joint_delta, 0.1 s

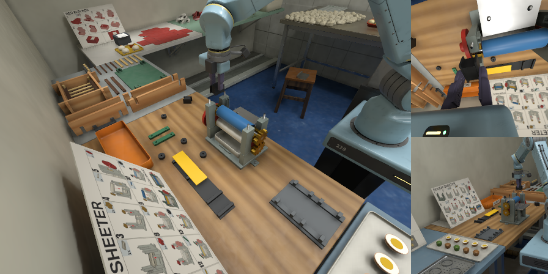R joints 43 34 -4 86 -17 71 -68, 451 -399 229, 0 -1 -100, -1 100 -1, 27. Torso joints 540. Base. Camera 816 19 539, -41 -58 -70, -78 62 -6

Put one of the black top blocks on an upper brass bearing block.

R493509501518512467520473 B500500500
